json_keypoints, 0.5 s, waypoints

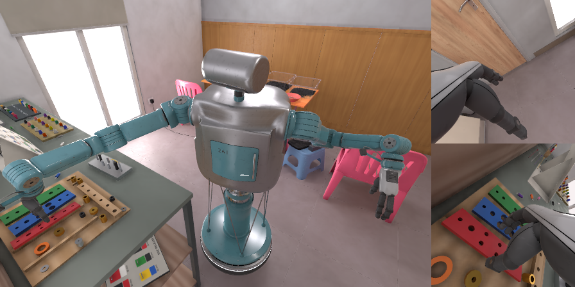R 583 -569 67, 5 17 -99, -27 -95 -17, 64, tips 15 8 124, 24 87 126, 6 86 126. L 145 540 50, 0 0 -100, -100 0 0, 96, tips 15 12 123, 21 -106 124, 4 -106 125. Base. Camera 832 165 676, -78 -28 -56, -33 94 -1
{"right": {"points": [577.4, -589.0, 184.9, 594.2, -529.5, 73.8, 571.8, -609.0, 59.5], "thumb": [15.0, 7.6, 124.1], "index": [23.5, 86.6, 125.6], "middle": [6.3, 86.2, 125.6]}, "left": {"points": [144.7, 540.3, 169.6, 86.7, 540.3, 49.6, 202.7, 540.3, 49.6], "thumb": [15.2, 12.0, 123.1], "index": [21.2, -105.7, 124.2], "middle": [4.1, -106.2, 125.3]}, "base": [0.0, 0.0, 0.000]}

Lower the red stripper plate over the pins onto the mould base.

{"right": {"points": [577.8, -588.6, 145.4, 594.5, -529.0, 34.4, 572.2, -608.4, 20.0], "thumb": [15.0, 7.4, 123.7], "index": [23.5, 86.4, 125.6], "middle": [6.3, 87.5, 125.3]}}
